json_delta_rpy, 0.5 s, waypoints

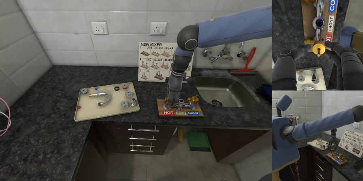R 586 -262 97, 0 1 -100, -99 15 0, 41, tips 0 -33 176, 15 31 178, -15 31 178. Base. Head -6 44. Camera 138 -15 619, 71 -7 -70, -10 -99 0

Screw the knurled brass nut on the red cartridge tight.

{"arm": {"position": {"x": -1.4, "y": 1.9, "z": 0.1}, "rotation": {"roll": 0.0, "pitch": -0.1, "yaw": 55.1}, "thumb": {"thumb_x": 0.0, "thumb_y": -0.1, "thumb_z": 0.0}, "index": {"index_x": 0.0, "index_y": 0.1, "index_z": -0.1}, "middle": {"middle_x": 0.0, "middle_y": -0.2, "middle_z": -0.1}}, "head": {"pan": 0.1, "tilt": 0.0}}
